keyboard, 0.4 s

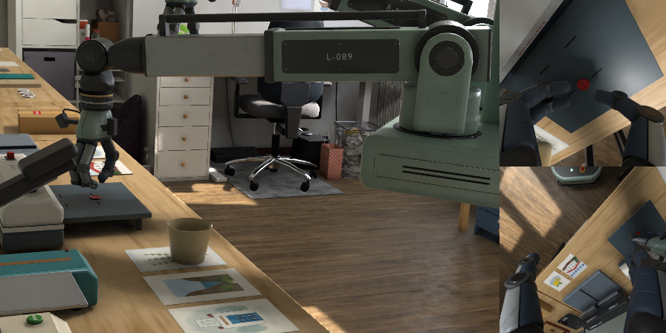R -133 180 1729, 0 100 0, -38 0 -93, 126, tips 0 -75 146, 12 74 147, -12 74 147. L -268 423 1519, 0 100 0, 38 0 93, 32, tips 0 25 130, 12 -24 131, -12 -24 131. Camera 486, 1 24 97, 100 -6 0

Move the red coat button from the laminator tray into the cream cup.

L> f16 x2 index 0 1 0 middle 0 1 0
